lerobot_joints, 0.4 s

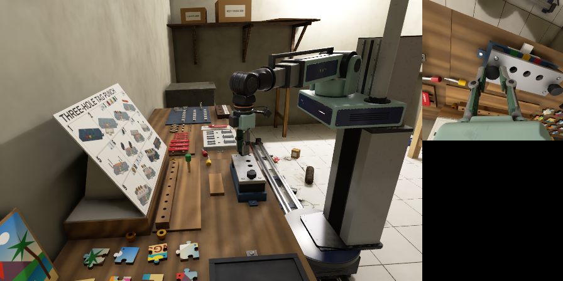R joints -34 88 47 47 0 -88 -167, 509 309 93, 0 0 -100, -36 93 0, 26. Torso joints 687. Base. Camera 648 1078 443, -3 -93 -37, -100 5 -3
{"j1.pos": -33.9, "j2.pos": 88.4, "j3.pos": 46.7, "j4.pos": 46.7, "j5.pos": 0.1, "j6.pos": -88.3, "j7.pos": -167.0, "grip.pos": 27, "t1.pos": 686.6, "forward.pos": 0.0, "left.pos": 0.0, "turn_left.pos": 0.0}

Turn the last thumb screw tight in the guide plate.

{"j1.pos": -33.9, "j2.pos": 88.3, "j3.pos": 46.7, "j4.pos": 46.7, "j5.pos": 0.1, "j6.pos": -88.1, "j7.pos": -136.5, "grip.pos": 17, "t1.pos": 686.6, "forward.pos": 0.0, "left.pos": 0.2, "turn_left.pos": 0.0}
